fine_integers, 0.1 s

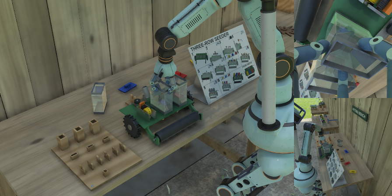R 341 294 189, 10 -10 -99, 96 -26 12, 50, tips 0 -30 145, 30 17 146, -29 17 146. Base. Camera -419 1471 1054, 49 -68 -55, -82 -57 -4
34103,29355,18892,23863,18173,296,5004,0,-3049,14532,3023,1717,14626,-2934,1679,14585,0,0,0

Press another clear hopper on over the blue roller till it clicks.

34004,29365,17791,23867,18188,321,3513,0,-357,13331,-966,-188,12133,950,-157,12287,-7,20,0
